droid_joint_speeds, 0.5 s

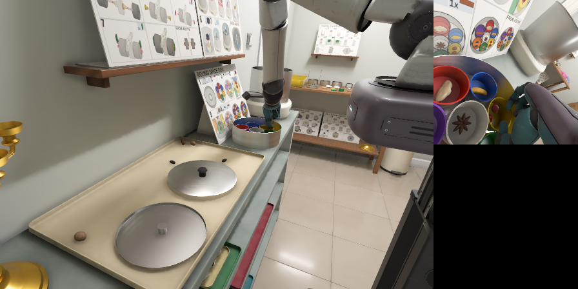R joints 16 72 -33 94 29 -3 15, 416 -407 49, -17 -6 -98, 35 -94 0, 13, tips 17 26 107, 18 63 108, 7 44 67, -10 42 60, -22 40 55. Torso joints 866. Base. Camera 199 620 400, 38 -84 -40, -90 -43 4

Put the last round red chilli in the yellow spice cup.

[-0.11, -0.21, 0.09, 0.22, -0.13, -0.14, -0.10, 0.86, 0.000, 0.000, 0.000, 0.001, 0.005, -0.001, 0.000, -0.001, 0.005, 0.000, 0.001, 0.003, -0.001, 0.000, 0.003, 0.000, 0.000, 0.000, 0.000]
